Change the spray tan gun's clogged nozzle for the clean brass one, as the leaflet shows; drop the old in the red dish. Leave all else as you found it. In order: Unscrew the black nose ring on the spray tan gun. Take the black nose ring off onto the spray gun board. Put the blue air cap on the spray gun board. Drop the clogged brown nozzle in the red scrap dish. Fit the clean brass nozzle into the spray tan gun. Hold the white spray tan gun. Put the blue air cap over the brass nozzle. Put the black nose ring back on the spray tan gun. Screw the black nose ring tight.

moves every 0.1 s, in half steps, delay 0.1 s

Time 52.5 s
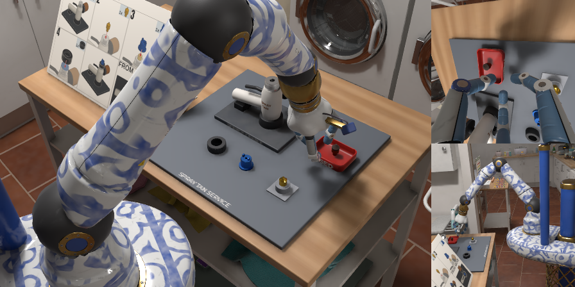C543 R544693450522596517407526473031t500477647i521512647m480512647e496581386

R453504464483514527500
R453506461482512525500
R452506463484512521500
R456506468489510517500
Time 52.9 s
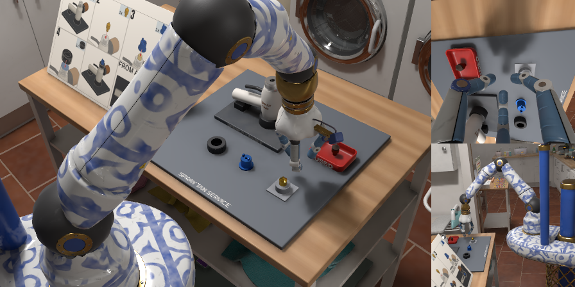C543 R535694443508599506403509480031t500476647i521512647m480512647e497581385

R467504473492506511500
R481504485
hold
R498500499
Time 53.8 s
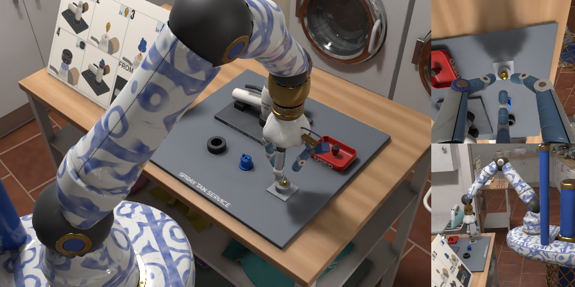C543 R528696437500600500401500484031t500476647i521512647m480512647e496581384

R497536496
R498530499
R500518500
hold
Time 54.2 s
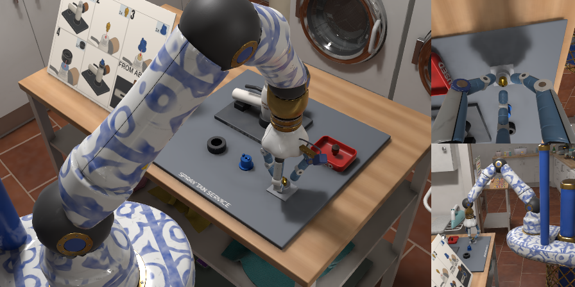C543 R527702437500600500401500484031t500476647i521512647m480512647e499583386

hold
Rt500503500i497498500m503498500
Rt500505500i495497500m505497500
hold
Rt500505500i495497500m505497500
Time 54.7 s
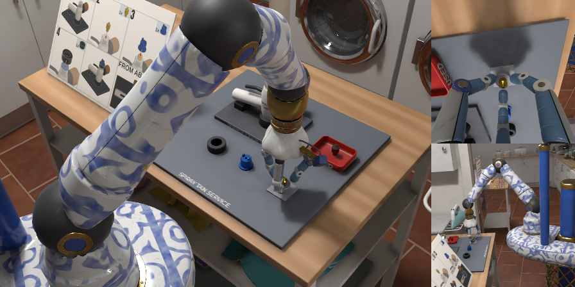C543 R527703437500600500401500484027t500479647i519511647m482511647e499583386

Rt500505500i495497500m505497500
Rt500505500i495497500m505497500
Rt500505500i495497500m505497500
Rt500501499i497499498m503498498
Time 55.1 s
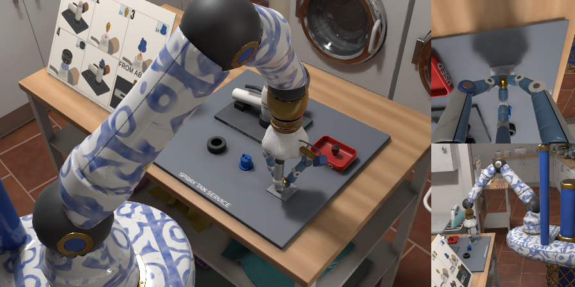C543 R527703437500600500401500484015t500484647i514508647m487508647e499583386

Rt500504498i493496496m507496496
Rt500507496i489494493m511494493
Rt500509495i489493493m512493493
Rt500509496i489494494m511494494
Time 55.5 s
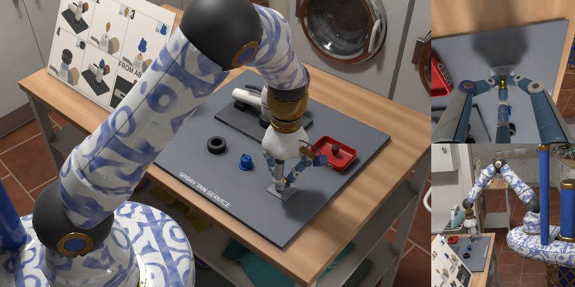C543 R527703437500600500401500484013t500485647i513507647m488507647e499583386

hold
hold
R499484502t500508496
R500468504
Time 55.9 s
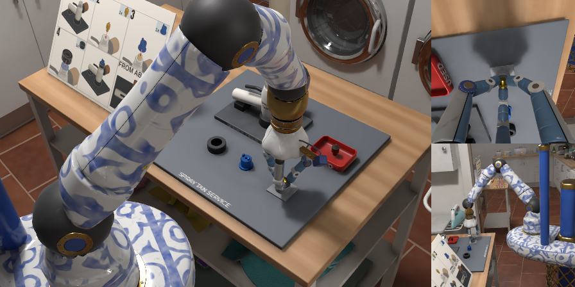C543 R527703437500600500401500484012t500486646i512507646m488507647e498583386

R499450506
R499438511500496500500
R500422518500494500500
R498412529499490502500
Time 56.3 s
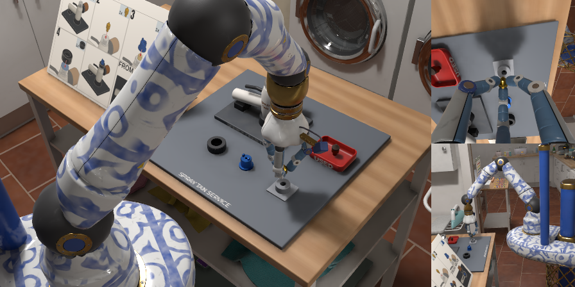C543 R527693438501600500401501483012t500486646i512507646m488507646e495579384

R500410543499488502500
R500416556500486500500
R498430572500486500500
R497444582500486500500
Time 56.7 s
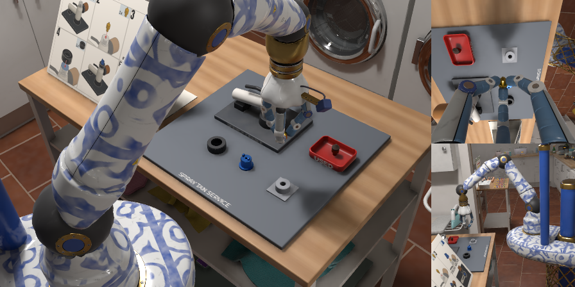C543 R527675446500600500403500475012t500486646i512507646m489507646e490576384

R498464594499486502500
R497478600500484500500
R498492603500486500500
R497500600500488500500
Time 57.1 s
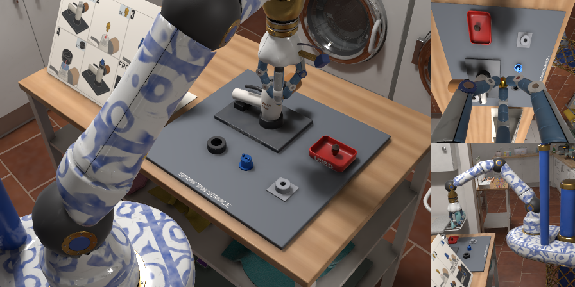C543 R526666465500600500406500465012t500486646i512507646m488507646e494582394

R497504591501490498500
R497506580503492499500
R498512560503494499500
R500516543
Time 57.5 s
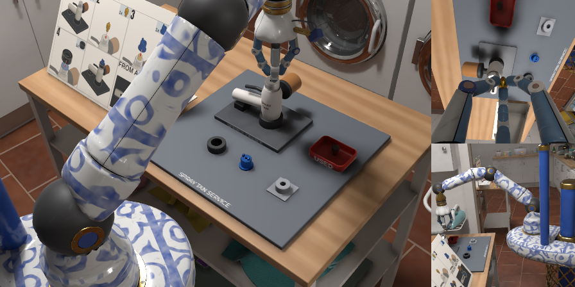C543 R526667486500600499409499458012t500486646i512507646m488507646e496595412

R501512523
hold
hold
hold
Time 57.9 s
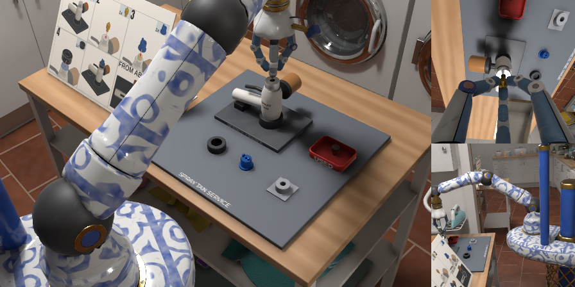C543 R526669490500600500410500457012t500486646i512507646m489507646e496598415

hold
R500502500
R498504499
R498508499
R500510500
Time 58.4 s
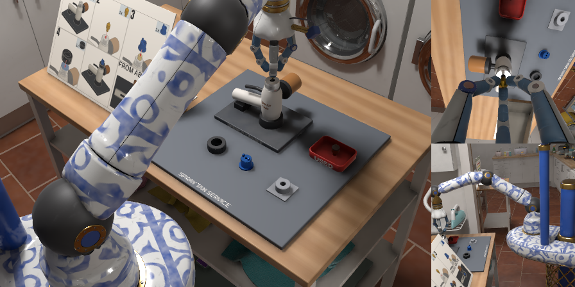C543 R526670490500600500410500457012t500486646i512507646m489507646e496597414

R500512500
R500512500
hold
hold
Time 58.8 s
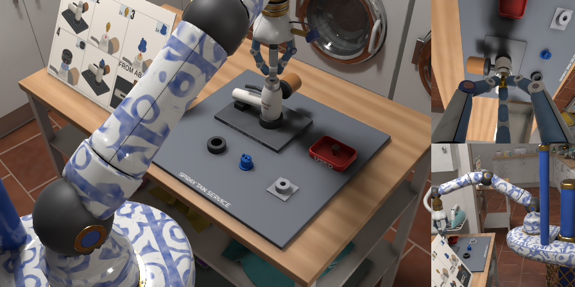C543 R526672490500600500410500457012t500486646i512507646m489507646e497598415

hold
hold
R500504500
R500508500
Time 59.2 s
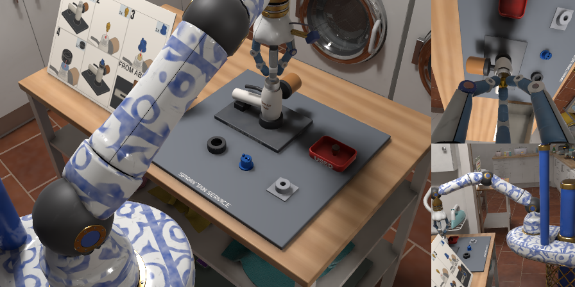C543 R526673490500600500410500457012t500486646i512507646m489507646e497598415

R500510500i490493495m510493494
R500510500
hold
Rt500506497i492495496m508495496
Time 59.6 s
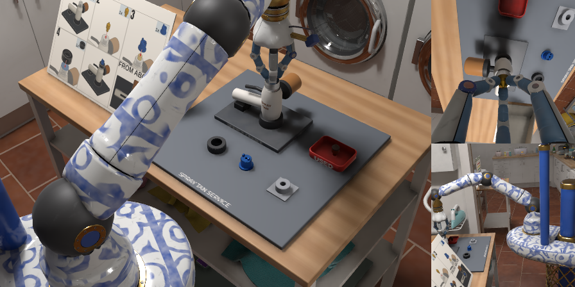C543 R526674490500600500410500457012t500486646i513507646m489507646e497599415

Rt500502499i497498499m503498499
Rt500499500i501500500m499500500
Rt500499500i501501500m499501500
Rt500498500i502501500m498501500
Rt500498500i502501500m498501500
Rt500494500i506503500m493504500
Rt500494500i508505500m491505500
Ri508505500m490505500
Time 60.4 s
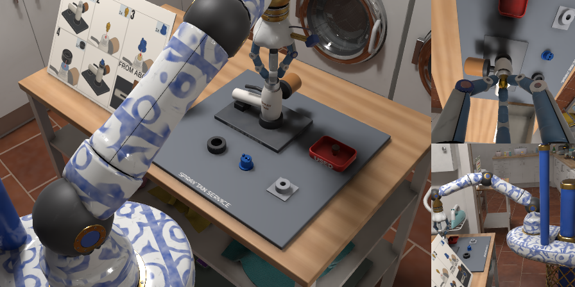C543 R526674490500600500410500457021t500480646i516509646m485509646e497599415

Rm495503500
Ri501501500m499500500
Ri499499500m502499500
Rt500499500
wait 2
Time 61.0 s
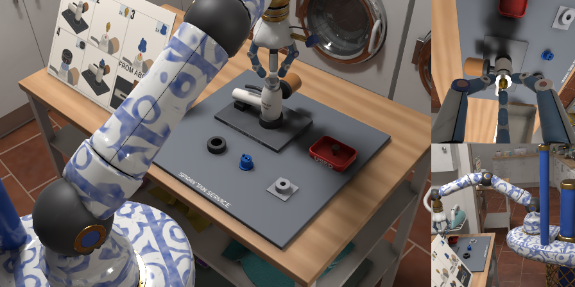C543 R526675490500600500410500457031t500477646i521512646m480512646e497599415

R499480497t500495500i503502500m496502500
R497462492
R487460473
R476472451
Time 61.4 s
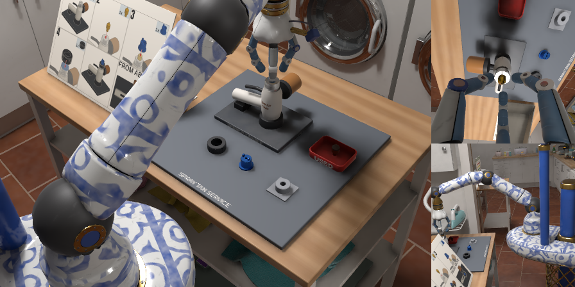C543 R525670489500600500410500457038t500472646i523513646m477513646e496597414

R464488427
R456502411499502502500
R453520405
R455538409499504502500
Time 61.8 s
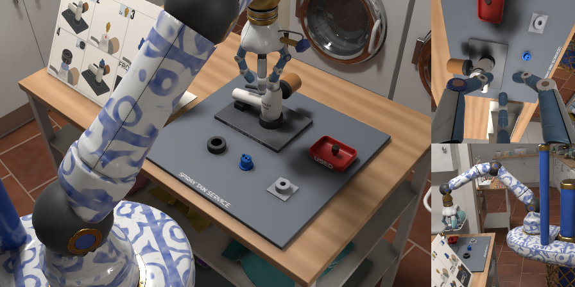C543 R518668473500600501409501458040t500472646i524514646m476514646e493584401

R461564423
R469582439497504501500
R481588458
R488584476499502502500
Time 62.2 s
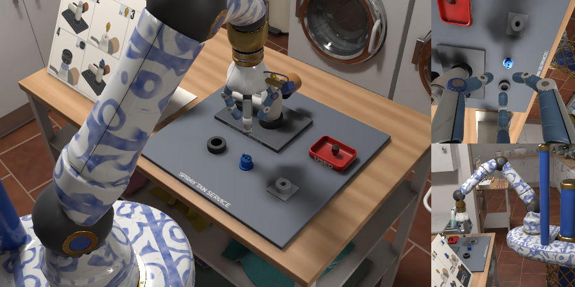C543 R510685458500600500408500460040t500472646i524514646m476514646e490578392

R493570487
R497552494
R497528496
hold
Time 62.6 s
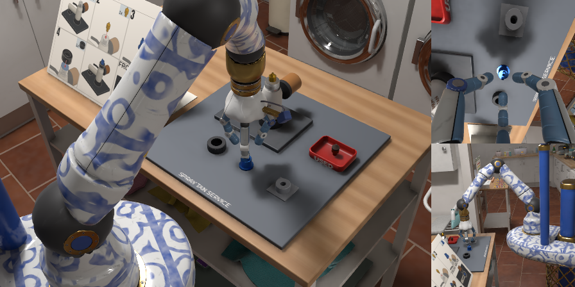C543 R509696456500600500408499461040t500472646i524514646m476514646e493582395

R500500500
hold
hold
R500512500
R500526500
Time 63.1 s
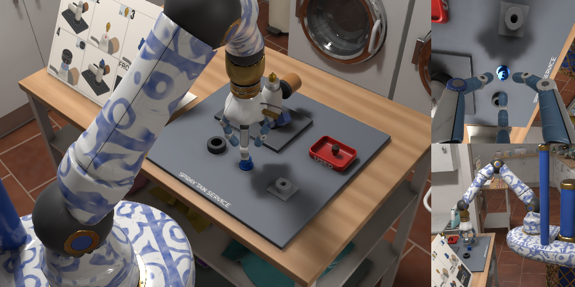C543 R509696456500600500408500461040t500472646i524514646m476514646e493582395

R500536500
R500536500
R498532499
R498524499
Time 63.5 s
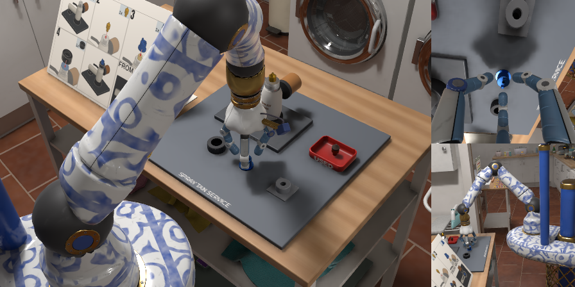C543 R509704456500600500408499461040t500472646i524514646m476514646e496585398

R498514499
hold
hold
Rt500502500i498499500m502499500
Rt500504500i496498500m504498500
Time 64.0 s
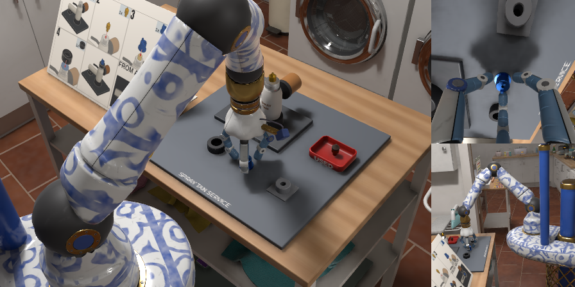C543 R509706456500600500408500461039t500472646i524513646m476514646e497587399

hold
Rt500504500i496498500m504498500
Rt500504500i496498500m504498500
Rt500504500i496498500m504498500
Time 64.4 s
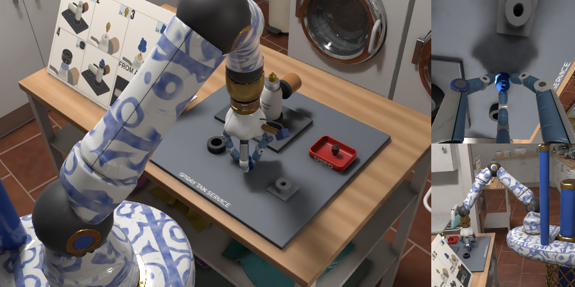C543 R509706456500600500408500461031t500476646i520511646m480512646e496587399

Rt500504500i496498500m504498500
Rt500504500i496498500m504498500
Rt500504500i496498500m504498500
Rt500499500i501500500m504498500
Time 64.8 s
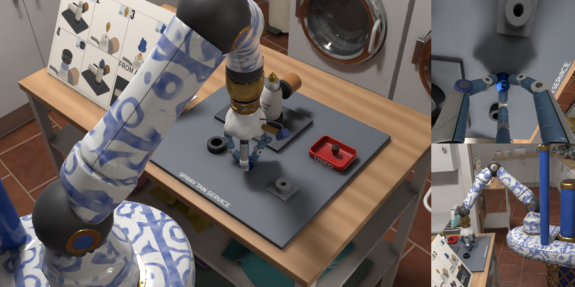C543 R509706456500600500408500461022t500481647i516510647m484509647e496587399

Rt500502499i496498498m503498498
Rt500506497i492495496m507496496
hold
hold
R502484501
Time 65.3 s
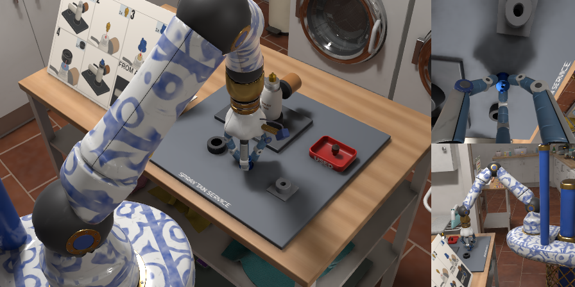C543 R509706456500600500408500461020t500481646i515509646m485509646e496587399

R503466504
R503446504
R503432506
R505414512500498500500
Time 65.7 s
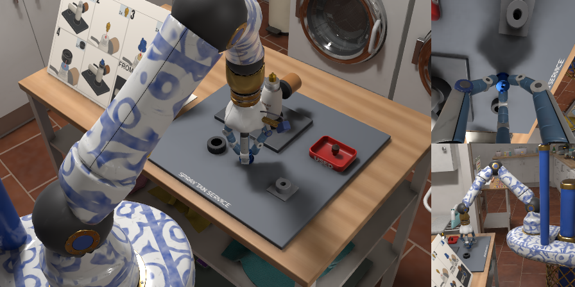C543 R509700456500600500408500461020t500481646i515509646m485509646e495584397

R509402516500496500500t500507497i491495495m508495496
R512398524500496500500t500508497i490494495m509495495
R517400532500496500500m509494495
R523408546499494502500
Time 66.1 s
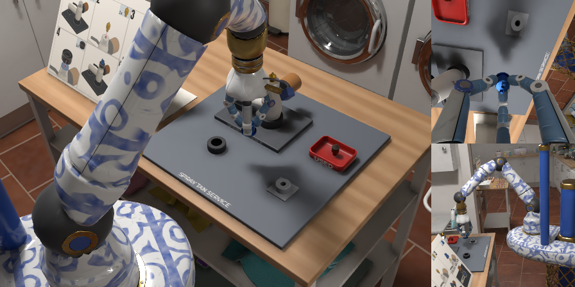C543 R511681460500600500409501459020t500481646i515509646m485508646e489578392

R529420561499494502500m509495495
R537446576500494500500
R543472586
R543492586500496500500
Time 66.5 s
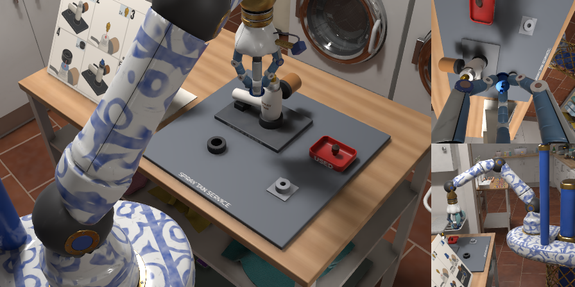C543 R517664471500600500411500455020t500481646i515509646m485508646e491581397

R539504577
R530514559
R521518542
R511514522
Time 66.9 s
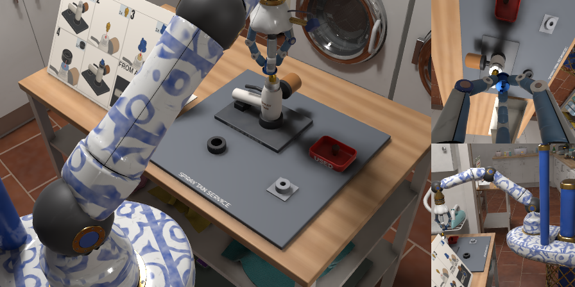C543 R524664487499600500412499453020t500481646i515509646m485508646e495594411

hold
R502500501t500505498i494495497m506497498
hold
hold
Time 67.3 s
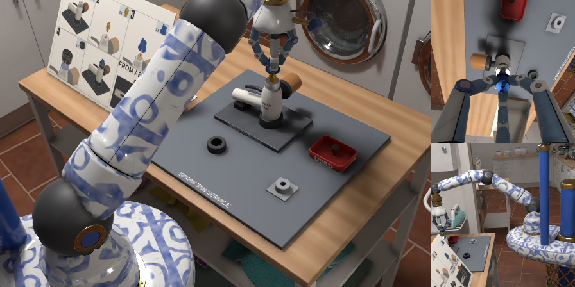C543 R526665489500600500411500454020t500481646i515509646m485508646e496597414

hold
hold
R498502499
R498506499
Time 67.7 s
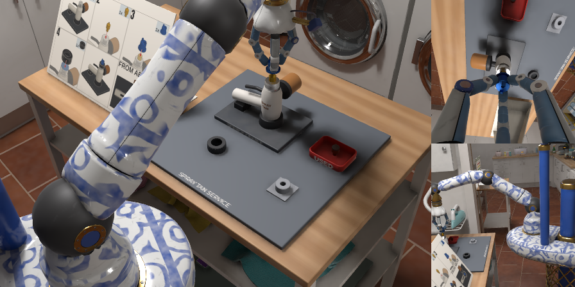C543 R526666490500600500411500453020t500481646i515509646m485509646e496597414

R500514500t500506497i493495496m507496496
R500520500t500507497
R500524500m508496496
R500522500i492495496
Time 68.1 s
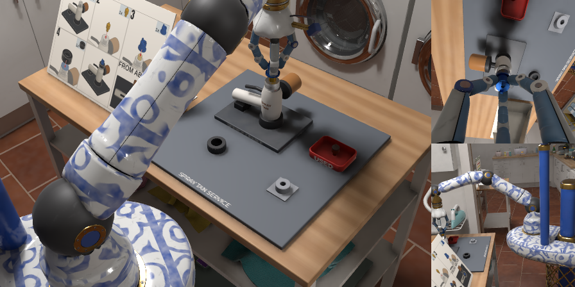C543 R525669490500600500412500453020t500481646i515509646m485509646e496597414

R500520500
R500516500
R499510497
hold
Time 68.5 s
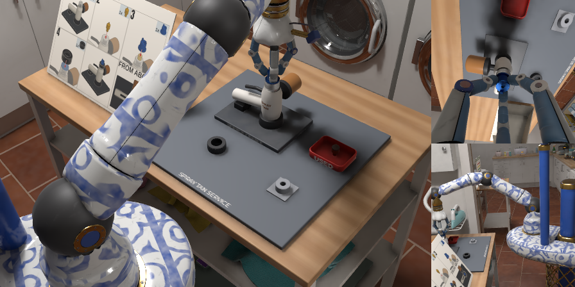C543 R525673490500600500411500453020t500481646i515509646m485509646e497598414

R500502500m508495496
Rt500508497i491494496
Rt500506498i493495497m507496497
Rt500502499i497498499m502499499
Rt500499500i501500500m499500500
Rt500498500i501501500m499501500
Rt500498500i502501500m498501500
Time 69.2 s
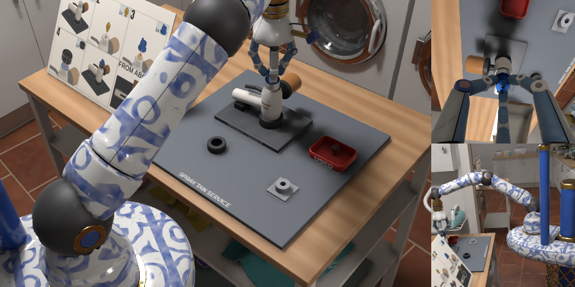C543 R525673490500600500411500454022t500480646i516509646m484509646e497598414

R500500500500498500500t500497500i502501500m498501500
Rt500494500i505503500m494503500
Rt500494500i506504500m493504500
hold
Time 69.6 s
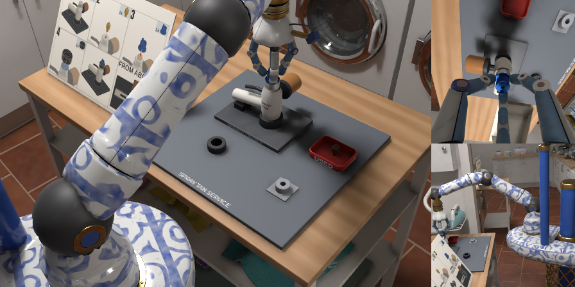C543 R525673490500600500412500453030t500476646i520511646m481511646e497598414

hold
Rt500499500i502501500
hold
hold
R500480500t500494500i505503500m494503500
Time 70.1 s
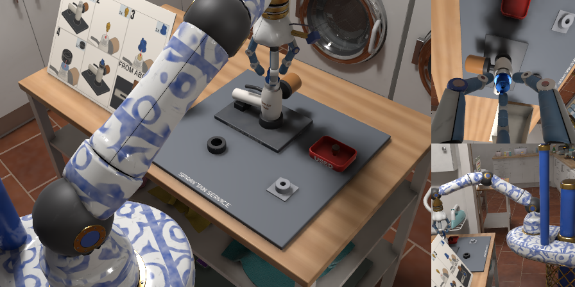C543 R525673490500600500412500453039t500472646i524514646m476514646e497598414

R496462498t500490500i509505500m491505500
R483458489
R466466480
R444480468500498500500
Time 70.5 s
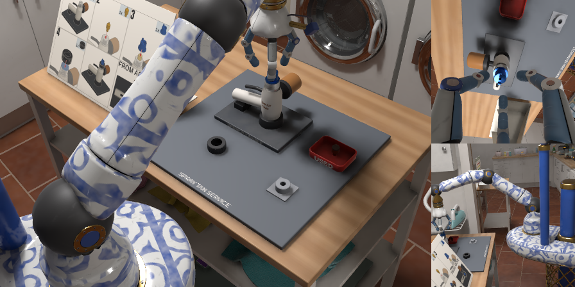C543 R523666488500600500412500453057t500463646i532518646m469518646e496596413

R427494459500496500500
R416508453497494501500
R414522453497494501500
R420544455499494502500
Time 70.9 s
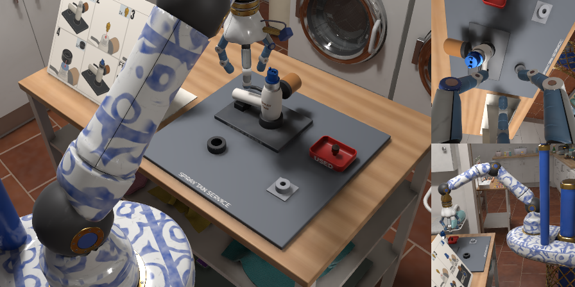C543 R508666480501600500413501450060t500462646i533519646m467519646e490584404

R430562461499492502500
R448578470499492502500
R463590480499494502500
R477588488499496502500
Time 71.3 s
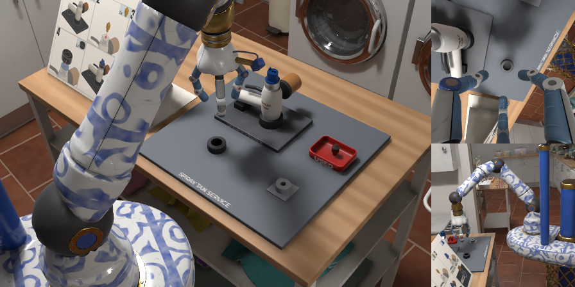C543 R495680473500600500416500446060t500463646i533519646m467519646e486580401

R488578493502496501500
R494564495
R497548496500498500500
R496526498
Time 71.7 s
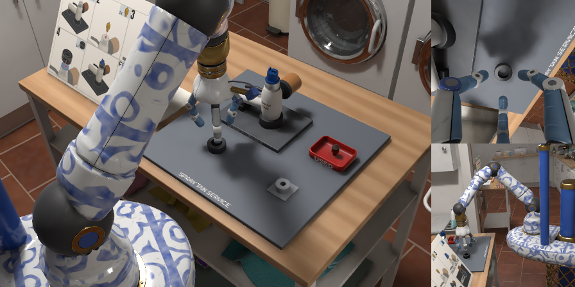C543 R493696471500600500417500444060t500462646i533519646m467519646e490584405

hold
hold
hold
hold
R502520501
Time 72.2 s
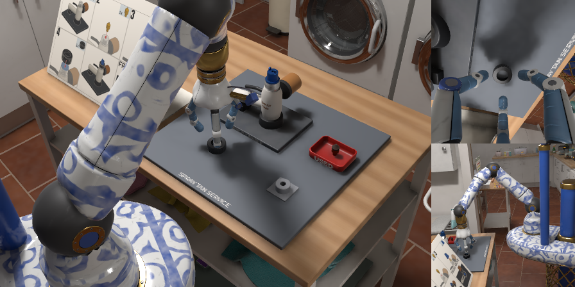C543 R492698471500600500417500444060t500462646i533519646m467519646e490586407

R504540502
R503548504
R500540500
R498522499
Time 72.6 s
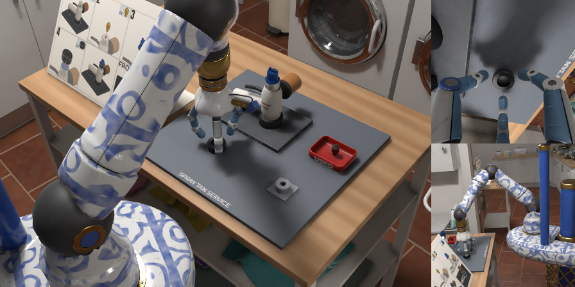C543 R493704472500600499417499444060t500462646i533519646m467519646e492589410

hold
R500500500
Rt500502500i498499500m502499500
Rt500504500i496498500m504498500
hold
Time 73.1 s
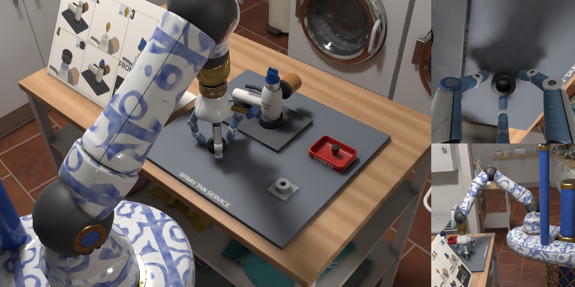C543 R493707471500600499417500444057t500464646i532518646m469518646e492591411

Rt500504500i496498500m503498500
Rt500504500i496498500m503498500
Rt500504500i496498500m503498500
Rt500504500i496498500m503498500
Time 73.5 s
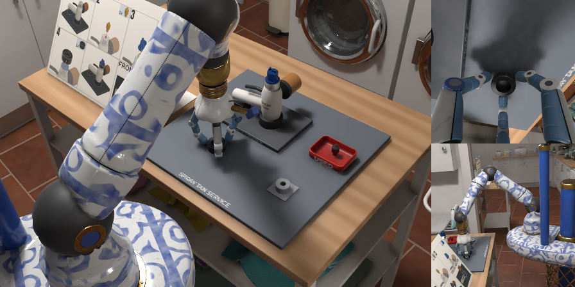C543 R493707471500600500417500444048t500469646i528516646m472516646e492591411

Rt500504500i496498500m503498500
Rt500504500i496498500m503498500
Rt500504500i496497500m503498500
Rt500501500i497498499m502499500
Rt500505498i492495497m507496498
Rt500509496i487492494m513493495
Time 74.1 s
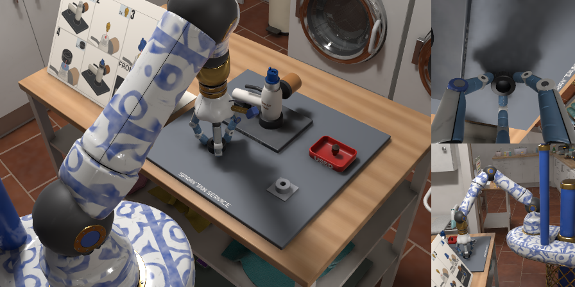C543 R493707471500600500417500444041t500472647i524514647m475514647e492591411

Rt500510496i487492494m514493494
hold
Rm512493495
hold
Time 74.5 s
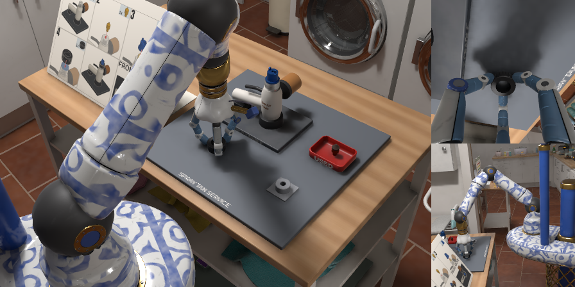C543 R493707471500600500417500444038t500473646i524513646m476514646e492591411

hold
R502484501
R502464501
R504444502500496500500
R508428502500492500500
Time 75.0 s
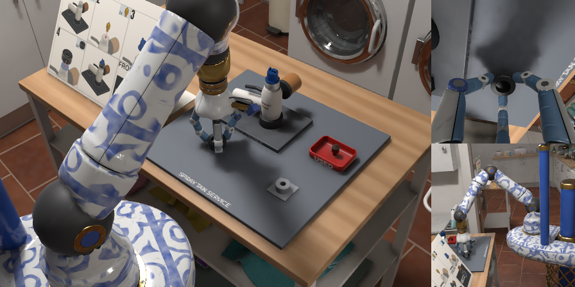C543 R493704472500600500417500444038t500473646i524513646m476514646e492589410

R511410506500486500500
R516400508500482500500
R523396512500476500500
R530396516499474502500
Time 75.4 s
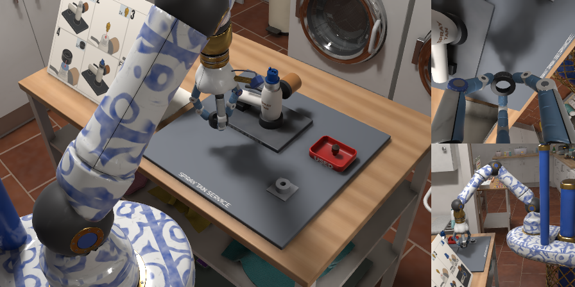C543 R495686473501600500423501437038t500473646i524513646m476513646e489583403

R542402522499472502500
R556414532497472501500i487494495
R573440541498474499500
R584466547500476500500
